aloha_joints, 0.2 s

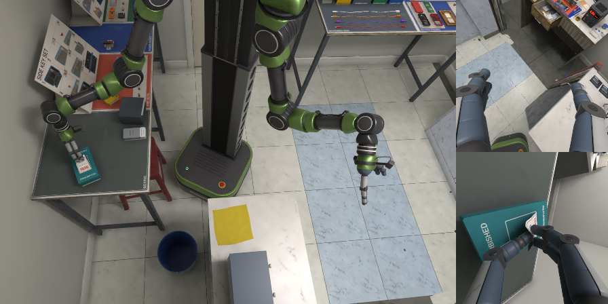R joints 35 20 65 8 -86 -89, 566 -411 78, 44 60 -67, 40 54 75, 0, tips 0 -6 144, 12 6 146, -12 6 146. L joints 82 12 118 46 -91 89, 252 738 346, 20 61 -77, 97 -23 7, 126, tips 0 75 145, 12 -74 147, -12 -74 147. Torso joints 779. Base. Camera 856 377 1332, -44 -14 -89, -43 90 6
[1.428, 0.208, 2.061, 0.810, -1.589, 1.561, 1.00, 0.000, 0.075, 0.145, 0.012, -0.074, 0.147, -0.012, -0.074, 0.147, 0.605, 0.355, 1.143, 0.144, -1.499, -1.555, 0.00, 0.000, -0.006, 0.144, 0.012, 0.006, 0.146, -0.012, 0.006, 0.146, 0.779, 0.000, 0.000, 0.000]

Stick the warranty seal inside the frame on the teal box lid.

[1.427, 0.208, 2.061, 0.808, -1.589, 1.561, 1.00, 0.000, 0.075, 0.145, 0.012, -0.074, 0.147, -0.012, -0.074, 0.147, 0.613, 0.359, 1.112, 0.141, -1.472, -1.565, 0.00, 0.000, 0.001, 0.141, 0.012, -0.001, 0.143, -0.012, -0.002, 0.142, 0.779, 0.000, 0.000, 0.000]
